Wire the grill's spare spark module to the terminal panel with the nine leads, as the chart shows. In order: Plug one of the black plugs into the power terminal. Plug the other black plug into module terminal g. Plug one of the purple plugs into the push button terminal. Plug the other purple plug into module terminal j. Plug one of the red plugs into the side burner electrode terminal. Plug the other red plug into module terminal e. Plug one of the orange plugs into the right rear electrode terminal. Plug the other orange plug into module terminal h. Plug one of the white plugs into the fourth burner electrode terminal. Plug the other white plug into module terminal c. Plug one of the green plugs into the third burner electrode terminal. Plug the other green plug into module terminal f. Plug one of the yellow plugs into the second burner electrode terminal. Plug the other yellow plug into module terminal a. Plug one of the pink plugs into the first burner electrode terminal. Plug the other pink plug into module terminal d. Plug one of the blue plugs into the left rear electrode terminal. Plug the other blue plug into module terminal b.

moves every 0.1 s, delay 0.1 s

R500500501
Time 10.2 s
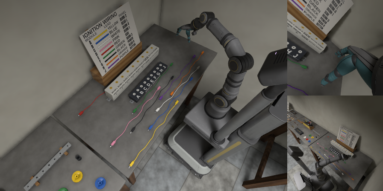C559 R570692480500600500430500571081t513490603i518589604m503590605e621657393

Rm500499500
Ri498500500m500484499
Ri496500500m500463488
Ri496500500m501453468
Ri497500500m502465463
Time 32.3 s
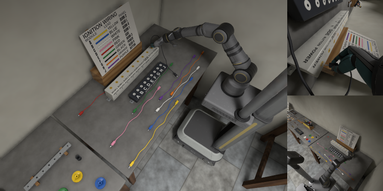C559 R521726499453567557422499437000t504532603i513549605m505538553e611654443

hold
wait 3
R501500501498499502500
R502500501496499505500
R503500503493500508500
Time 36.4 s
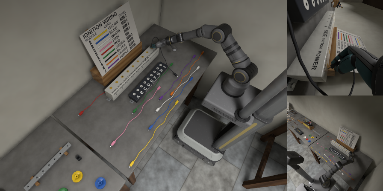C559 R521731499437564544427469439000t498537600i514547604m505538553e613661452

hold
hold
hold
hold
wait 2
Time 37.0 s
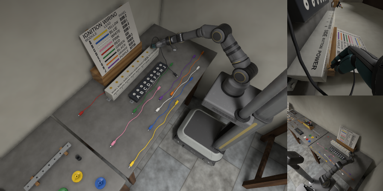C559 R521731499437564544427469439000t498537600i514546604m505538553e613661452

hold
hold
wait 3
R501502503
R501500503
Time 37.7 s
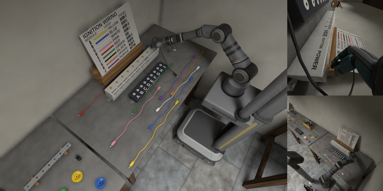C559 R521731499437564544427469439000t498537600i514546604m505538553e613661452

R501498503
R500495501
R500493500
R500493500
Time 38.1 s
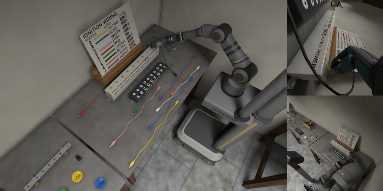C559 R521730500437565543426469440000t497537600i515543603m505538553e613661451

hold
hold
hold
hold
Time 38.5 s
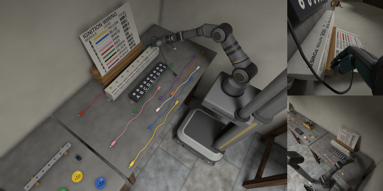C559 R521729500437565543426469440000t497537600i515543603m505538553e614660451

hold
hold
hold
hold
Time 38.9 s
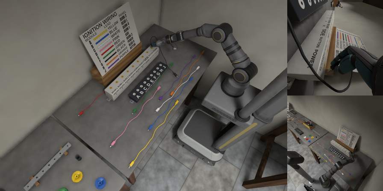C559 R521729500437565543426469440000t496537600i515542603m505538553e614660451

R501496500
R501493500499501500500
R503489500497503500500
R505487501495505500500
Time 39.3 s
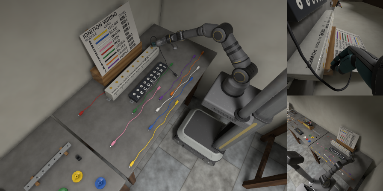C559 R522727500438565543426469441000t496537600i515542603m505538553e614659451

R509487502492508500500
R512489502489510500500
R515492503486513500500
R516494503484514500500
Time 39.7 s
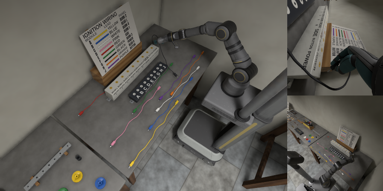C559 R525723500442570542420463452000t496537600i515542603m505538553e616655449

R517495503484515500500
R517496503484515500500
R517496503484515500500
R517496503483515500500
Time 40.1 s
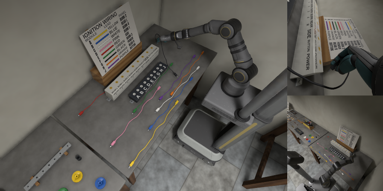C559 R531722501450578537414455477000t496537600i515541603m505538553e620650447

R517495503483515500500
R518496504484515500500i502486493
R518496504484515500500
R517496504484515500500
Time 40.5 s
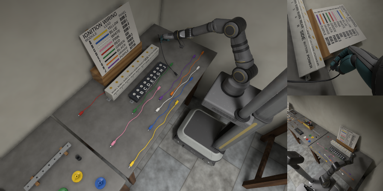C559 R538721502456585529412453503000t495538599i516535600m505538553e623646444

R517496504484515500500
R517496504484515500500t507507497i500499500
R518496504484515501500t506506498
R514497503486513500500t504488507i497515509m500498510
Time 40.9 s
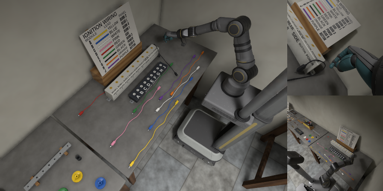C559 R544719503461590519415456529000t509548597i517528596m505538553e627643442

R509499502i497514508
R503500501m500499508
hold
R500500500t504493502i499507503m500501500
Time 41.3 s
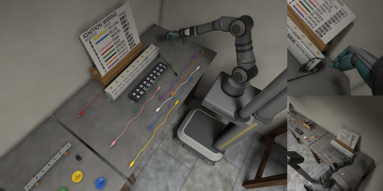C559 R547719504462592514418460541000t507543601i516533601m505536562e629641441

R499501499501500499500t505491503i499509504m500500499
R498502496503499498500t505484504i498517505m499500500
R496504492506497495500t504478504i498524505m500500501
R494507488509496493500t504479503i498524504
R492510483512495490500i499515501
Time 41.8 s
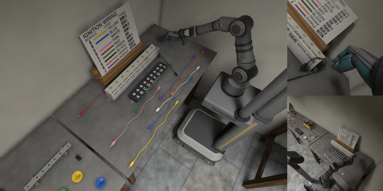C559 R547720502464592517416461538000t508533603i515544605m505537562e628641440

R490513480514494488500t501494500
R489513478516493487500
R488514478517493487500t501499500
R488514477517493487500t501500500i499500499
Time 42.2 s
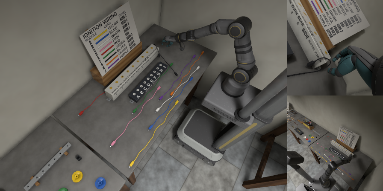C559 R544724496475592530409467526015t511520604i514559606m505537562e624640435

R489515477517492487500
R490516480515493487500i499500500
R491518484514494488500
R492519490511495491500
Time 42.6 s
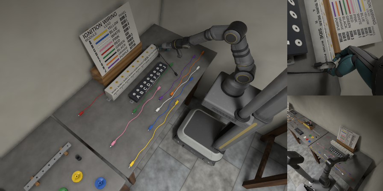C559 R540729488486587547403478511015t512520604i513559605m505537562e615641426

R493519495509496494500
R496517500505498496500
R498514503
R500509503
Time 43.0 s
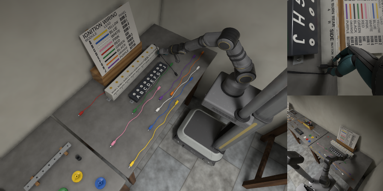C559 R538736486491582556401487504015t512520604i513559605m505537562e607645420

hold
R500501501
hold
hold
hold
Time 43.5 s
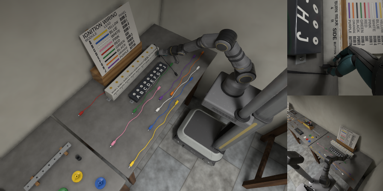C559 R537739487492582557401487504015t512520604i513559605m505537562e606647421

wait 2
R500501501502498498500
R500502502504495496500
R499503502506491493500
R498504503507488490500
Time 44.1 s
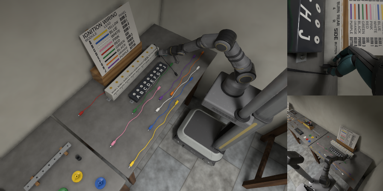C559 R537739487492580559400490500015t512520604i513559605m505537562e605647421

R498505503508487489500
R498505503508486488500
R498505503508486488500
R498506504507487489500
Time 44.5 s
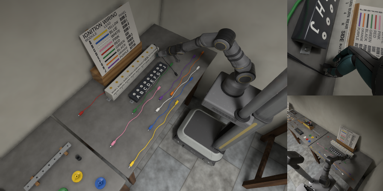C559 R536740488493576565401503485015t512520604i513559605m505537562e605648423

R498509507505490492500
R499511510503494495500
R499511511502497498500
R499509509501499499500
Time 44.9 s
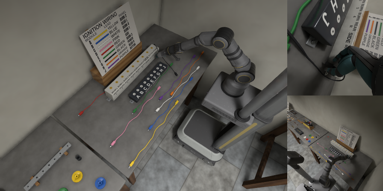C559 R536744491492572569405516473015t512520604i513559605m505537562e605650428

R499505506
hold
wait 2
Rt501502501i500497500
Rt501504501i500494500
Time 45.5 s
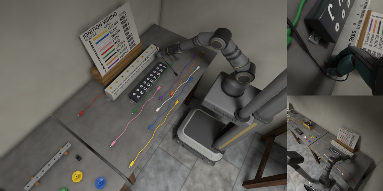C559 R535746493492571570405517472015t512520604i513559605m505537562e604652430

Rt500505500
Rt500506500i500494500
Rt500506500i501494500
Rt500505500i501494500
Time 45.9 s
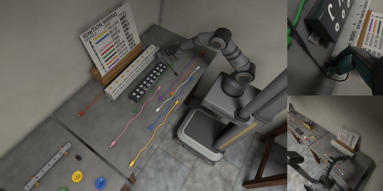C559 R535746493492571570405517472008t513525605i513553606m505537562e604652430

Rt500505500i501494500
Rt501506498i501494498
Rt502515494i503485493m500500498
Rt503523490i504478489m500500497
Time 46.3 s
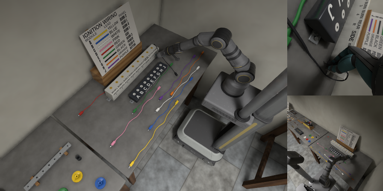C559 R535746493492571570405517472003t513528605i514549606m505537562e604652430

Rt503524489i504477488
Ri503478489m500500497
Rt503524490
Rm500500497
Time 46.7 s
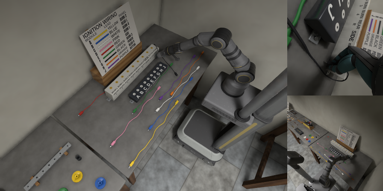C559 R535746493492571570405517472001t512529604i514548605m505537559e604652430

hold
hold
R502497500t504524490m500500498
R503492499
R505484497500498501500
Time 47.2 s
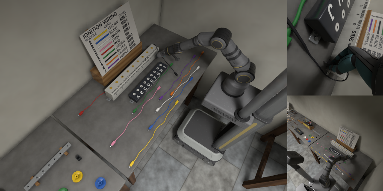C559 R535746493492571570405517472001t512529604i514548605m506537556e604652430

R506477496501496502500m500500498
R507468497502493504500
R506462497502490506500
R502460501503487508500
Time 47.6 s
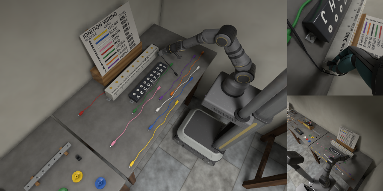C559 R537738491487570570406515468001t512529604i514548605m506537554e610647429

R496462504503485509500e520489504
R487469509504484510500e508498508
R479477513504484510500
R473488517503485509500
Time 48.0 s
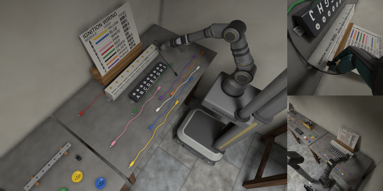C559 R535724492468565569412507453001t512529604i514548605m506537553e617642431

R471495519503487507500
R474502517502491505500
R480506513502495503500
R487507509501498502500
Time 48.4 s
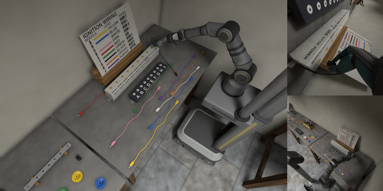C559 R525721498451559565421501439001t512529604i514548605m506537553e613648438

R493506505
R497504502t505524489m500501499
hold
hold
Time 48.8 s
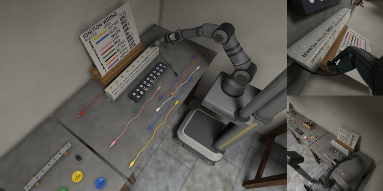C559 R521724500449557564422500438001t513529604i514548605m506537553e611652441

hold
hold
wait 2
R499502501501500501500
R498505502502500502500
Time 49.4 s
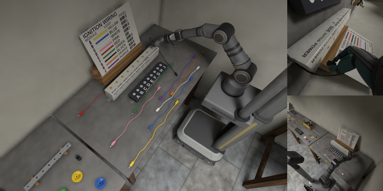C559 R521724500449557564422500438001t513529604i514548605m506538553e611653441

R499506502
R500505501
R500504500
R500504500
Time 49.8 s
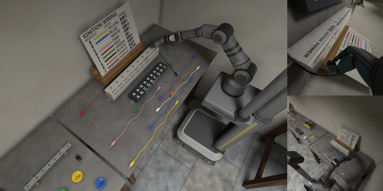C559 R520726501448555565422500438001t513529604i514548605m506538553e610654441

R500505500
R501506500
R501507500
R500507501
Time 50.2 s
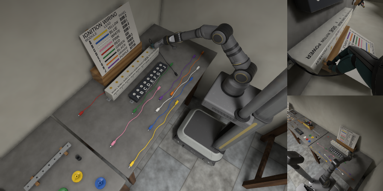C559 R520727501448555565422500438001t513529604i514548605m506538553e609655442

R500508501
R501509501
R501508501
hold
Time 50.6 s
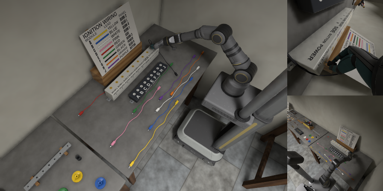C559 R520729500448555565422500437001t512530604i514549605m506538553e609656442

Rt507523490
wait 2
R501502501t504512496i502488496
R501500500t499500500i500499500
R500499500t500499500i500501500
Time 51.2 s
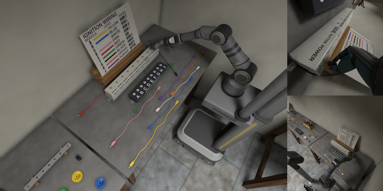C559 R520729500448555565422500438001t511529604i514549605m506538553e609656442

R500497501t500499500i500501500
R501493501t501499500i500502500
R501489501t501498500i500502500
R502487501t500496499i500504499
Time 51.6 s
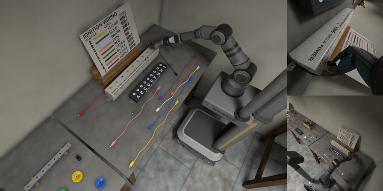C559 R520728500448555565422500438005t511527604i513551606m506538553e609655442

R501488501t500497499i500503499
R501491500t500498500m500499504
R501496500t501499501m500498506
Ri499500501m500498506
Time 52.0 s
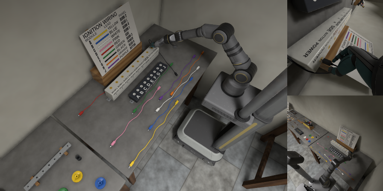C559 R521724500448555565422500438010t511524604i513555605m506538553e610653441

Rm500500505
Rm500500504
Rt500503500i500497500m500501503
Rt501505500i501493500
